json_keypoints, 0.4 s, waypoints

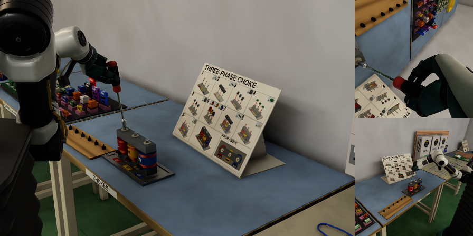R 554 -322 276, 27 -81 -52, 85 46 -27, 23, tips 14 31 124, 23 70 124, 6 69 125, -10 43 56, -22 42 51. Base. Camera -828 -347 663, 93 -11 -35, -13 -99 -1
{"arm": {"points": [521.7, -225.2, 339.1, 536.2, -332.0, 282.1, 572.8, -312.0, 270.4], "thumb": [14.3, 31.1, 123.5], "index": [22.9, 69.7, 124.5], "middle": [5.7, 69.0, 125.0], "ring": [-10.1, 43.4, 55.9], "little": [-22.0, 41.9, 50.8]}, "base": [0.0, 0.0, 0.000]}

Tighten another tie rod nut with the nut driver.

{"arm": {"points": [550.5, -218.1, 335.5, 541.9, -323.2, 276.4, 569.0, -318.0, 270.1], "thumb": [16.4, 54.9, 114.5], "index": [22.2, 60.6, 122.5], "middle": [5.5, 54.0, 119.0], "ring": [-10.2, 42.9, 55.6], "little": [-21.4, 41.1, 51.6]}}
